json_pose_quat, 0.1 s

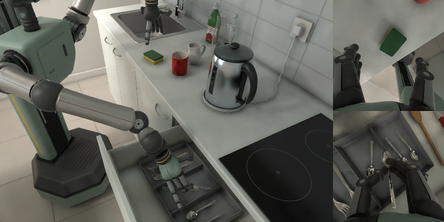R 843 -310 747, 55 -3 -83, 27 -94 21, 0, tips 0 -9 144, 23 3 144, 0 8 148, -23 86 142. L 503 284 1030, 0 0 -100, 0 -100 0, 126, tips 0 76 145, 23 -74 147, 0 -74 147, -23 -74 147. Camera 922 -796 1540, -23 72 -66, 95 31 1
{"right": {"position": [0.843, -0.310, 0.747], "rotation": [0.065, 0.944, 0.163, 0.281], "gripper": 0.000, "thumb": [0.000, -0.009, 0.144], "index": [0.023, 0.003, 0.144], "middle": [0.000, 0.008, 0.148], "ring": [-0.023, 0.086, 0.142]}, "left": {"position": [0.503, 0.284, 1.030], "rotation": [0.001, -1.000, -0.001, 0.001], "gripper": 0.126, "thumb": [0.000, 0.076, 0.145], "index": [0.023, -0.074, 0.147], "middle": [0.000, -0.074, 0.147], "ring": [-0.023, -0.074, 0.147]}}

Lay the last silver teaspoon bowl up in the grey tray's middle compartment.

{"right": {"position": [0.845, -0.307, 0.731], "rotation": [0.068, 0.943, 0.161, 0.284], "thumb": [0.000, -0.004, 0.142], "middle": [0.000, -0.002, 0.144], "ring": [-0.023, 0.089, 0.140]}, "left": {"rotation": [0.000, -1.000, -0.001, 0.001]}}
